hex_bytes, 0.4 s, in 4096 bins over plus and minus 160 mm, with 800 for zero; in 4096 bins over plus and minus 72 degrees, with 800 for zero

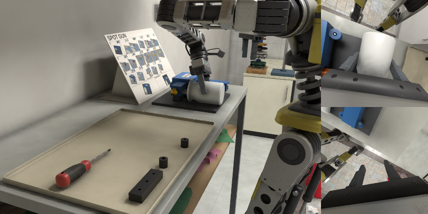R 383 220 1387, 0 100 0, -32 0 95, 54. L 181 329 1194, 20 89 -41, -37 -31 -87, 84. Base. Camera 391, 0 31 95, 100 -1 0

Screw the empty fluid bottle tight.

80080080080080080082D7FE8037FC7F28037F4224800800800
